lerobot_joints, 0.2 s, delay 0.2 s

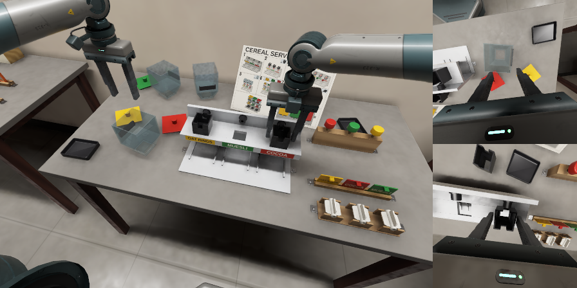R joints 100 21 -105 94 -82 78 70, 622 -63 166, 0 0 -100, 1 -100 0, 66. L joints 99 60 -93 91 -86 95 32, 620 451 233, 0 0 -100, -1 100 0, 66. Torso joints 652. Base. Camera 132 21 635, 64 16 -75, 24 -97 0
{"right_j1.pos": 100.1, "right_j2.pos": 21.3, "right_j3.pos": -104.9, "right_j4.pos": 94.0, "right_j5.pos": -81.6, "right_j6.pos": 78.3, "right_j7.pos": 70.0, "right_grip.pos": 52, "left_j1.pos": 99.2, "left_j2.pos": 59.9, "left_j3.pos": -93.1, "left_j4.pos": 90.8, "left_j5.pos": -85.6, "left_j6.pos": 94.7, "left_j7.pos": 31.6, "left_grip.pos": 52, "t1.pos": 651.8, "forward.pos": 0.0, "left.pos": 0.0, "turn_left.pos": 0.0}

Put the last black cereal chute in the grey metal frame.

{"right_j1.pos": 101.5, "right_j2.pos": 21.3, "right_j3.pos": -104.0, "right_j4.pos": 94.0, "right_j5.pos": -80.2, "right_j6.pos": 79.6, "right_j7.pos": 69.8, "right_grip.pos": 52, "left_j1.pos": 99.2, "left_j2.pos": 59.9, "left_j3.pos": -93.1, "left_j4.pos": 90.9, "left_j5.pos": -85.6, "left_j6.pos": 94.7, "left_j7.pos": 31.6, "left_grip.pos": 52, "t1.pos": 651.9, "forward.pos": 0.0, "left.pos": 0.1, "turn_left.pos": 0.0}
